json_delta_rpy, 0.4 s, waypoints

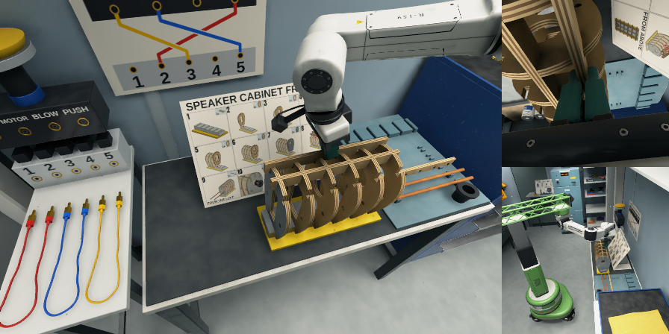R 650 -253 220, -16 -30 -94, 88 -48 0, 8. Base. Head -44 50. Camera 498 141 622, 46 -45 -77, -69 -72 0

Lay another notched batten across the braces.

{"arm": {"position": {"x": -2.4, "y": 1.2, "z": -5.2}, "grip": 0.00}}
